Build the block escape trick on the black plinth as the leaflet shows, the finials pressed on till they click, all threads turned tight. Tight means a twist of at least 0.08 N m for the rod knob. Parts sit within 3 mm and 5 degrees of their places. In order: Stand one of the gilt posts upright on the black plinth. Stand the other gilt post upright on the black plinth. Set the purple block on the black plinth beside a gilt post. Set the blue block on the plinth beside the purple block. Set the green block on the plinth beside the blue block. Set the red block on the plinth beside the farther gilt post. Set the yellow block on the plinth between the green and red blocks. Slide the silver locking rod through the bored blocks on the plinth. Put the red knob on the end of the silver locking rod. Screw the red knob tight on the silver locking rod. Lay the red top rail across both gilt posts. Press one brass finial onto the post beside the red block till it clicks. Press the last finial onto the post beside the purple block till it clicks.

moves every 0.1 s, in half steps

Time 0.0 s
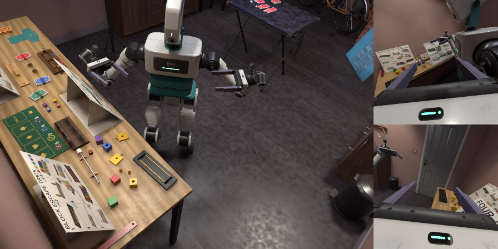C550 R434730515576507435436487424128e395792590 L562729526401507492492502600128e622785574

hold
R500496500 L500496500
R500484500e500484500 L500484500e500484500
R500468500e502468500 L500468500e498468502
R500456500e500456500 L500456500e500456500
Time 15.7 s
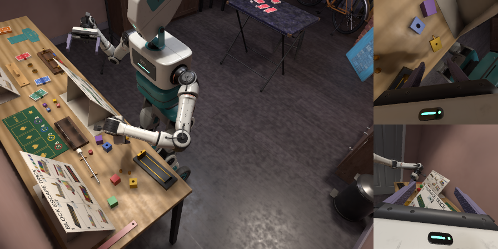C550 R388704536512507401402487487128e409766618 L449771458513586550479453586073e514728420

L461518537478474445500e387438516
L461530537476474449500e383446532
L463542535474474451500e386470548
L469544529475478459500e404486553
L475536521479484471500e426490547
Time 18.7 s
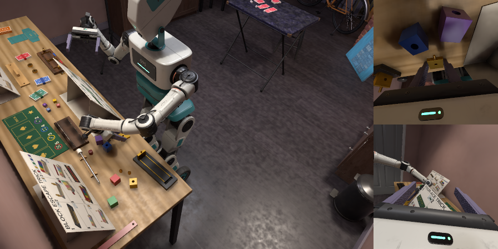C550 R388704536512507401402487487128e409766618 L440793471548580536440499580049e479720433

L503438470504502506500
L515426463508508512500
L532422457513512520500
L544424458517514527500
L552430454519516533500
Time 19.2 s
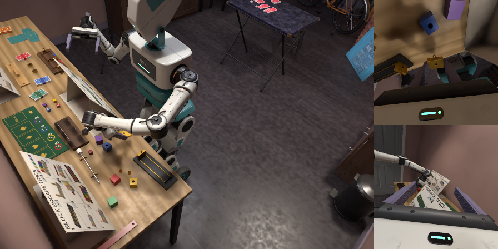C550 R388704536512507401402487487128e409766618 L446773461537584540448483584049e495711422

L556440450521520539500
L562454446520524543500
L566468440520526547500
L568482436516526551500
L570492437514526553500
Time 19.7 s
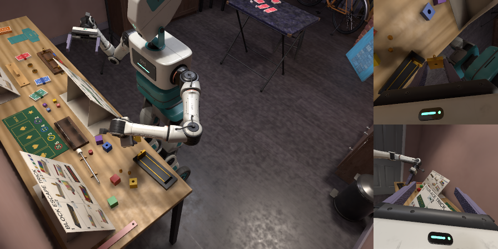C550 R388704536512507401402487487128e409766618 L463762445509587549483453586049e532710416

L570496437510528554500
L570496435506528554500
L571498433502526556500
L571502433500524558500
L570506435496524556500
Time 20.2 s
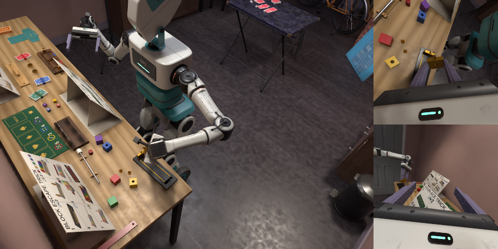C550 R388703536512507401402487487128e409766618 L483761426476580555531453583049e564710426

L568512434492522556500
L566522434488520554500
L566534436486518552500
L562544442486516548500
L554554450486514544500
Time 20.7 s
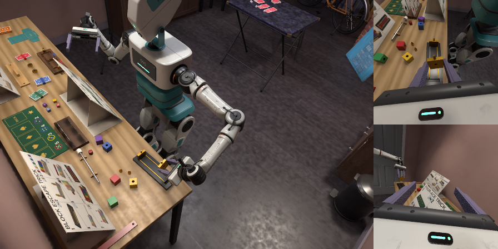C550 R388703536512507401402487487128e409766618 L502769409448566554562485577049e576707434

L539558463487510532500
L521556479491506516500
L506542492496502506500
L502520498
hold
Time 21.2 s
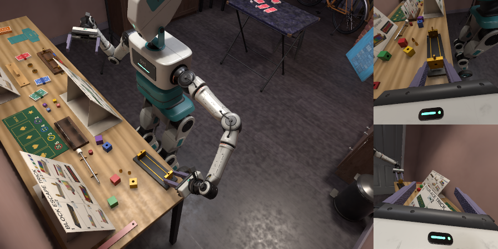C550 R388704536512507401402487487128e409766618 L507781403441560553566500575049e573711432

hold
hold
hold
L500502500500502502500
L500504502
L500510502
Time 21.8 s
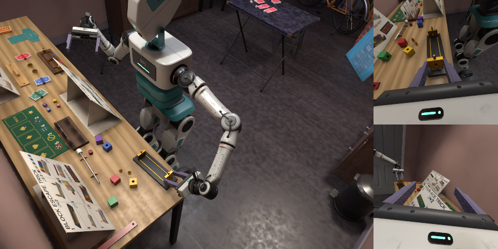C550 R388704536512507401402487487128e409766618 L508781403441560554567500574049e572711431

L500514500
L500518500
L500518500
L500518500
L500516500
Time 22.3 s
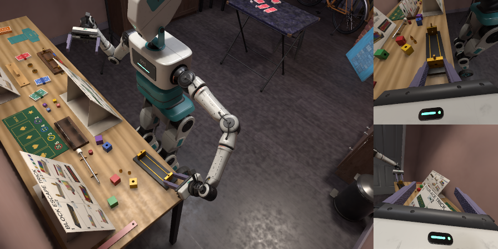C550 R388704536512507401402487487128e409766618 L508785403441560554567500574049e571712431

hold
L500502500
hold
hold
L500502500500500500512
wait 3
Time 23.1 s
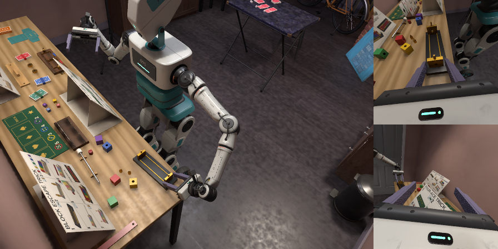C550 R388704536512507401402487487128e409766618 L508786403440560554567500574061e571713430

hold
hold
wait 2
L508472492500500500497
L510446488500498498500
L486442505498494496500
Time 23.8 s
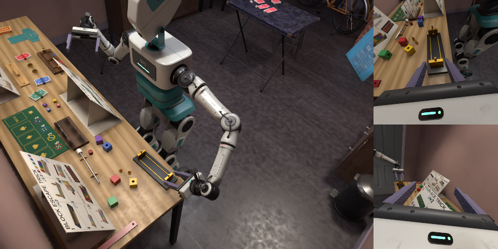C550 R388703536512507401402487487128e409766618 L508779402440561552566500575061e572711431

L451452528498488494500
L430466543498482492500
L420478549498480492500
L414488551498480492500e519492517
L414494553498480492500e512498508
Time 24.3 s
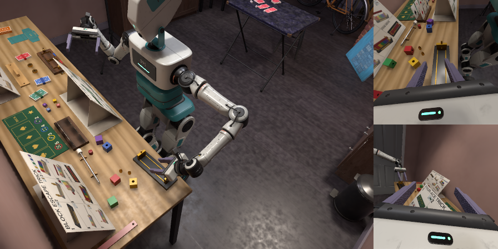C550 R388704536512507401402487487128e409766618 L488772415438567541552497585058e580705438

L414496553498480492500e504500502
L414496553498478494500e496502496
L414500553498478494500
L414502553496480492500
L414504553496480492500
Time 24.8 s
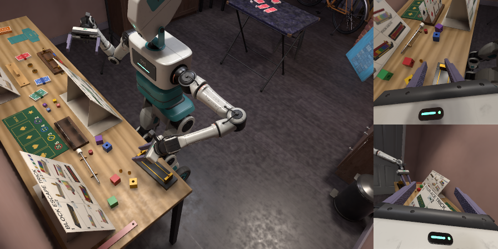C550 R388704536512507401402487487128e409766618 L464772429437573526535497594058e577706435

L414502553498478494500
L414502553498476496500
L414502551498476496500
L414504551498478496500
L416506551496478496500e398532456
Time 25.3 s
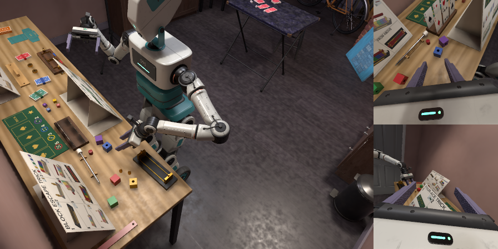C550 R388704536512507401402487487128e409766618 L440773444436576512515497599058e559715424

L416510549496476496500
L414510549498476498500
L416516549498476500500
L420520547496478500500
L432520542498482498500
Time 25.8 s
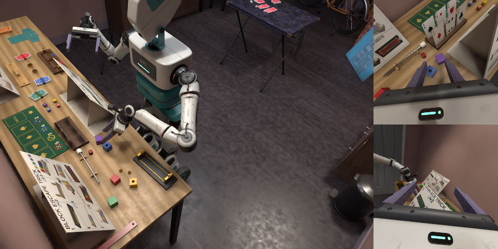C550 R388704536512507401402487487128e409766618 L417777458437578497494499600058e525727418

L449516532498486498500
L473508517498492500500
hold
hold
hold
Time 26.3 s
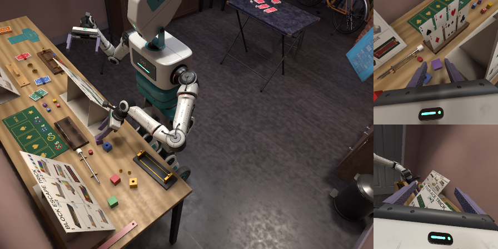C550 R388703536512507401402487487128e409766618 L412778461438578493489500599058e513731421

hold
L494516500e500502500
L490532500e498510504
L488536502500500502500e498516506
L490534500
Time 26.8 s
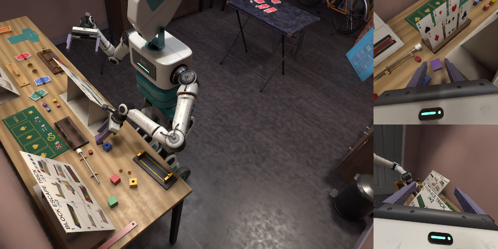C550 R388704536512507401402487487128e409766618 L410785462437578493489500599058e513732421

L492530498
L492526500
L494514500
hold
hold
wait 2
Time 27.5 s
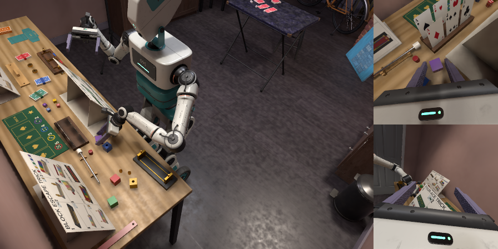C550 R388704536512507401402487487128e409766618 L408789461437577493489500599058e512735423

L500500500502500500460
L500500500502500500460
L500500500500500500460
hold
L500500502500500500460
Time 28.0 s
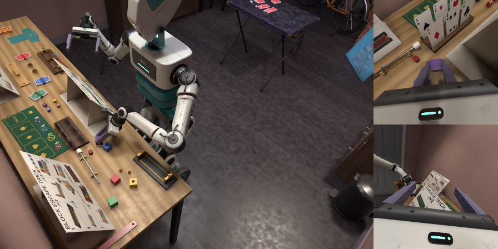C550 R388704536512507401402487487128e409766618 L409789461437577493489500599035e512735423

hold
L502484500
L502456500
L512434494498504500500
L528426487498512498500
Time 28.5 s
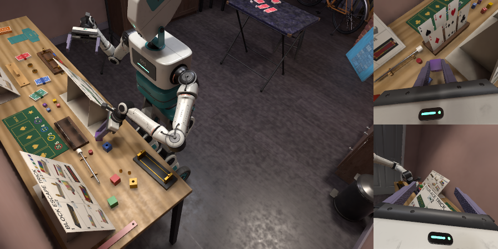C550 R388704536512507401402487487128e409766618 L411779461437577494491500600035e513731421

L551430476498518496500
L567438470498524496500
L579454465498530498500
L587472461498532498500e624452503
L591486461496534498500
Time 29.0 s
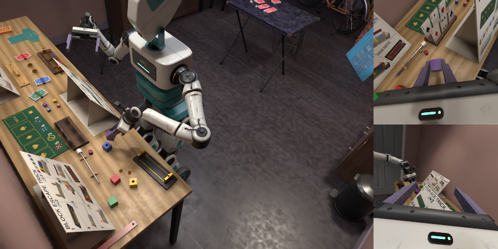C550 R388704536512507401402487487128e409766618 L431766451439579508517503599035e538717418

L593496461496536500500
L594500459498536500500
L596502457498534500500
L594502457498534502500
L594504459498534504500
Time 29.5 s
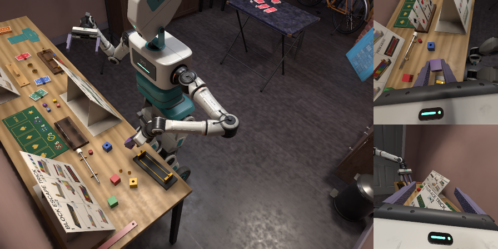C550 R388703536512507401402487487128e409766618 L457766440443579525548507588035e568710428

L594508459498534504500
L589512461498534504500
L571526469498526504500
L543546482498516502500
L520558491500508500500
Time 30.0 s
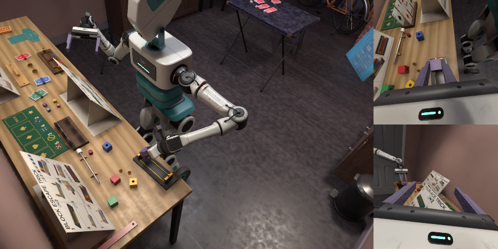C550 R388703536512507401402487487128e409766618 L476773432448577536566510574035e579705437

L508560496
L502544498
L500520500498500500500
hold
hold
hold
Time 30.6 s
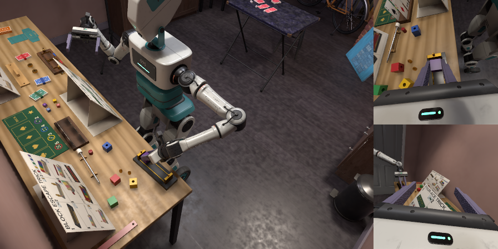C550 R388704536512507401402487487128e409766618 L476781432448577536567510574035e577707435

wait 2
L494500504
L490502508
L492508506498500500500
L496512504
L500510504
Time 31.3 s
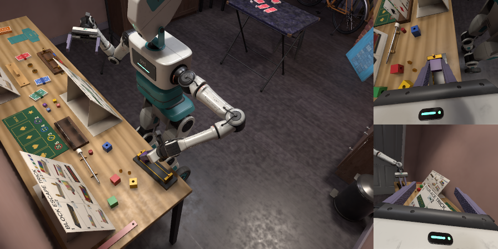C550 R388704536512507401402487487128e409766618 L475782433448578536567511574035e577707435

L502504504502498498500
L500502502508500492500
L496502500512500488500
L496504500510500490500
L496504500504500494500
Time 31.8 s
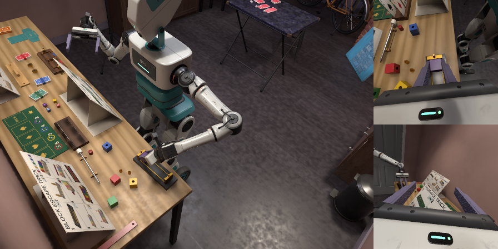C550 R388704536512507401402487487128e409766618 L474783434453578541567501574035e573709432

L498504500502500498500
L498504500
hold
L500500498
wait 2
L500500500500500500512
hold
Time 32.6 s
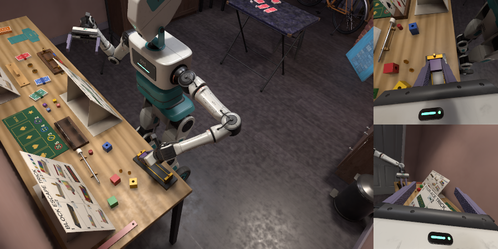C550 R388704536512507401402487487128e409766618 L474784433453578542567500574035e572710431

hold
hold
hold
hold
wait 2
L506472494500500500509
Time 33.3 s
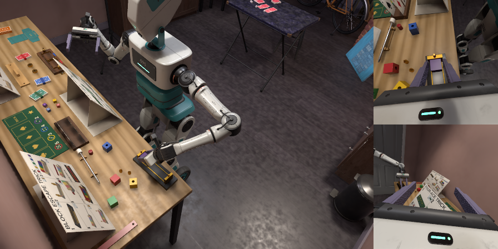C550 R388704536512507401402487487128e409766618 L474784433454578542567500574047e572710431

L504448490
L474456501502498502500
L439478516504496504500
L415498525504496504500
L407512529504496504500e439526464
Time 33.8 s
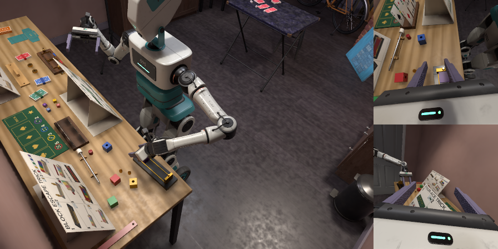C550 R388704536512507401402487487128e409766618 L460776436450576542565500576056e567712428

L405520529504494504500e433522466
L405520529504494506500
L405520529504494506500
L409520529502494504500
L423516523502496504500
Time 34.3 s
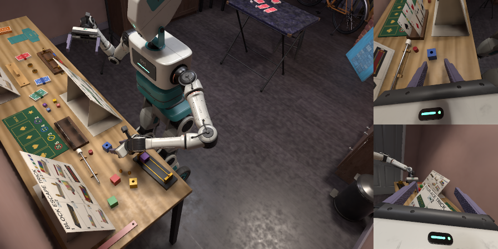C550 R388704536512507401402487487128e409766618 L434782445446572543562500579056e547720420

L441512518502496504500
L468508509
hold
L500500500
hold
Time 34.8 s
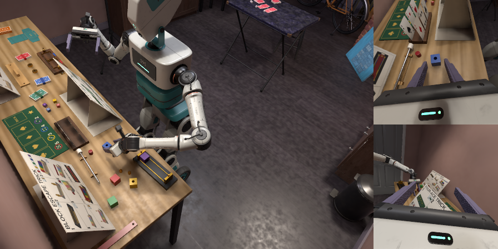C550 R388704536512507401402487487128e409766618 L428783446444571543560500580056e540722419

hold
hold
L496516504
L492530506
L490534508500500502500
L490532508
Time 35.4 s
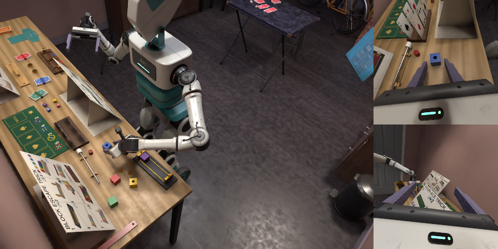C550 R388704536512507401402487487128e409766618 L427788447443571543560500580056e539725419

L492530506
L492526506
L496516504
hold
hold
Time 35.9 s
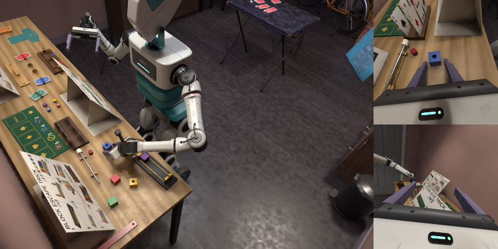C550 R388704536512507401402487487128e409766618 L426794449443570542560500580056e536727419

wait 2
L500500500500500500460
L500500500500500500460
L500500500500500500460
hold
L500500500500500500465
hold
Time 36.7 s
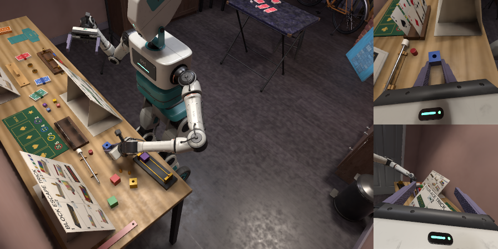C550 R388704536512507401402487487128e409766618 L426794449443570542560500580035e537727419

L500484500
L500454500502498498500e504474494
L508428496508490494500
L520416493517480487500
L530414487527468481500
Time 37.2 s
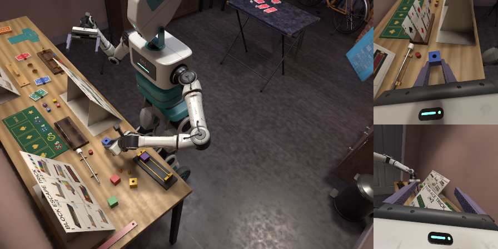C550 R388704536512507401402487487128e409766618 L428780448443571542553492585035e540720418

L539418485535460475500
L541430485537456473500
L543446484537454471500
L543462484539454471500
L543474484539454473500
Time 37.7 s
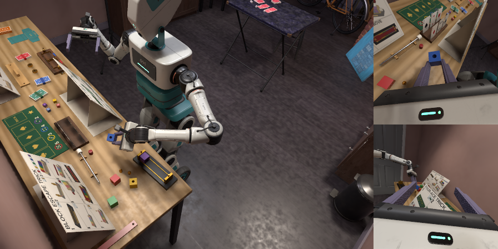C550 R388704536512507401402487487128e409766618 L439762443443571542508454588035e552712421

L543484486537454473500
L543490484537454471500
L543494484539454471500
L543498484539454471500
L543500484537454471500
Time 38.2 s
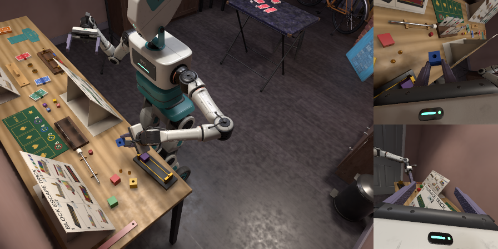C550 R388704536512507401402487487128e409766618 L451760439443570543458430558035e563710425

L543500484537454471500
L543500486537454471500
L543502484537454471500
L543504484537454473500
L543508484537454473500
